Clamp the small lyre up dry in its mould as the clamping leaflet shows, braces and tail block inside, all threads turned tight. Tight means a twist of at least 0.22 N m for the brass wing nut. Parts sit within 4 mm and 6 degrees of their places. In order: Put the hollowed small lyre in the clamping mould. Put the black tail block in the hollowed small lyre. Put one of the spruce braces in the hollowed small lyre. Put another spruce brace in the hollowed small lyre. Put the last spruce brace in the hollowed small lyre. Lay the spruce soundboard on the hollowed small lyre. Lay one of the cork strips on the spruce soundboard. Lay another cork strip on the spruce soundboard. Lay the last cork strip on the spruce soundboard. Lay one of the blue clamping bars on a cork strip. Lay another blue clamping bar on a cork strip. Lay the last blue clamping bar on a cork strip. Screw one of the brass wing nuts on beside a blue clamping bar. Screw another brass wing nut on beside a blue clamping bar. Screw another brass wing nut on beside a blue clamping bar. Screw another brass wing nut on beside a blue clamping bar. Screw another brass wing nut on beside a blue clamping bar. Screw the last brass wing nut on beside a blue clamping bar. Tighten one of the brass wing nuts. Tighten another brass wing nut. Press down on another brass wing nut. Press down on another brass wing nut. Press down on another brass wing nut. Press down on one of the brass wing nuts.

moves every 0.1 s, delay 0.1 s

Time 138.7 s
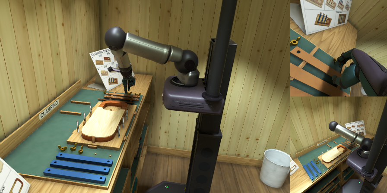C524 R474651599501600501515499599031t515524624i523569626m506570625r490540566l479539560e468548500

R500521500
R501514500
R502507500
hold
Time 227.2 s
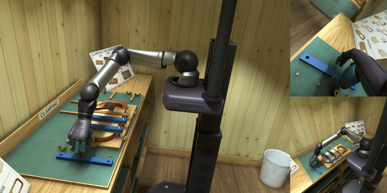C524 R444650433500600500484500401038t515520624i524573625m506574626r490540566l478539559e470578543

R502500501500499500500
hold
R501499501
hold
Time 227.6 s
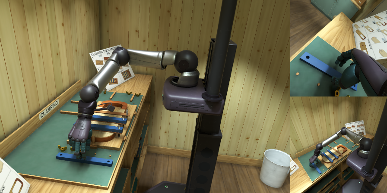C524 R444651433500600500485500401038t515520624i524573625m506574626r490540566l478539559e470578543

hold
R502509501
R502519501e501513500
R502524501
R502521501
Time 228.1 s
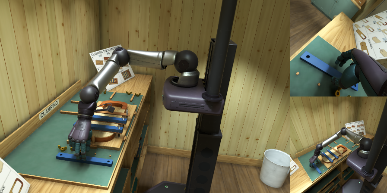C524 R444654433500600500485500401038t515520624i524573625m506574626r490540566l478539559e470581542

R502513501
hold
hold
R501500501t500506500i500495500m500494500
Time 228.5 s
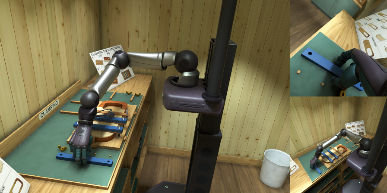C524 R445658433500600500485500401038t515520624i524573625m506574626r490540566l478539559e470582542

hold
Ri500495500m500494500
Rt500505500i500495500m500494500
Rt500502500i500498500m500498500
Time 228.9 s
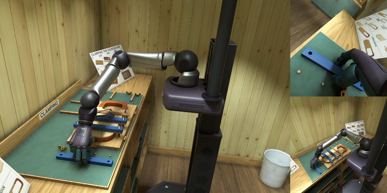C524 R445658433500600500485500401026t515526624i524568625m506567626r490540566l478539559e470582542

Rt501512497i499494499m500494498r500500499
Rt503528490i498487496m499487494r500500497l501501498
Rt504536484i497482493m499483491
Rt503531487i498484494m499484492r500500497l501501497
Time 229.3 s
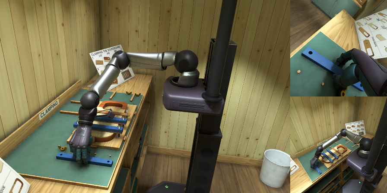C524 R445659433500600500485500401020t515530624i524565625m506565625r490540564l479539558e470582542

Rt503529489i498484495m499484494r500500497
Rt502527489i498485495m499486494l500500498
Rt502525491i498487496m500487495r500500497l500500498
Rt501520493i498490497m500490496l500500498
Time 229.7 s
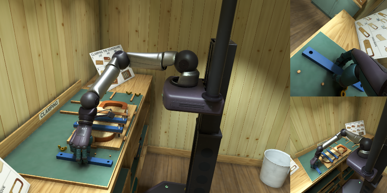C524 R445659433500600500485500401020t515529624i524565625m506565625r490540560l479540555e470582542

Rt501517495i499491498m500491497r500501497l500501498
Rt501515496i499492498m500492497l500501498
Rt501513496i499493498l500501498
Rt501512496i499494498m500493497r500501499l500501498
R501499502t500512497m499494498
